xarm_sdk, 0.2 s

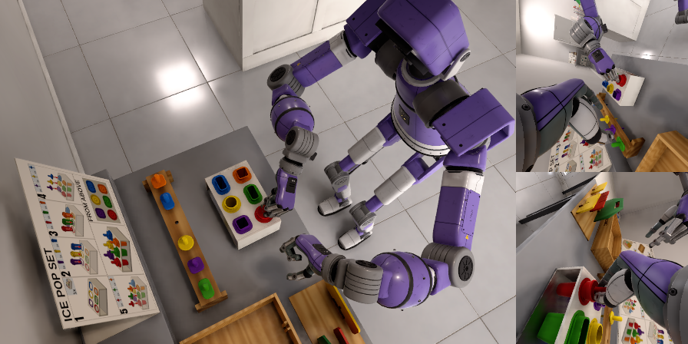R 540 68 122, 63 -13 -77, 25 97 3, 3, tips 15 34 124, 16 59 125, 7 45 63, -10 43 55. L 581 248 242, 60 -15 -79, 24 97 0, 32, tips 15 -14 124, 15 -80 126, 7 -43 74, -10 -40 66. Base. Camera 788 426 1234, -23 -38 -90, -89 45 3
right.set_servo_cartesian([540.2, 67.8, 122.3, 177.4, 40.0, 164.0])
right.set_gripper_position(23)
right.move_thumb(15.0, 34.3, 124.3)
right.move_index(15.7, 58.6, 125.4)
right.move_middle(6.8, 45.2, 62.7)
right.move_ring(-9.9, 43.2, 55.5)
left.set_servo_cartesian([581.1, 247.7, 242.3, -179.9, 37.9, 166.2])
left.set_gripper_position(284)
left.move_thumb(14.5, -14.4, 124.1)
left.move_index(14.6, -79.7, 125.6)
left.move_middle(6.5, -43.2, 73.9)
left.move_ring(-9.8, -40.4, 65.5)
base.move(0.0, 0.0, 0.0)

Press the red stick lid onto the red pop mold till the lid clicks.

right.set_servo_cartesian([540.2, 67.7, 120.6, 177.4, 39.9, 164.1])
right.set_gripper_position(0)
right.move_thumb(16.8, 46.2, 120.9)
right.move_index(17.7, 46.3, 121.3)
right.move_middle(6.7, 45.3, 62.7)
right.move_ring(-9.9, 43.2, 55.4)
left.set_servo_cartesian([581.2, 247.8, 242.2, -179.9, 37.9, 166.2])
left.set_gripper_position(285)
left.move_thumb(14.6, -14.5, 124.1)
left.move_index(14.6, -80.0, 125.6)
left.move_middle(6.5, -43.6, 73.3)
left.move_ring(-9.8, -40.6, 65.3)
base.move(-0.1, 0.0, 0.0)
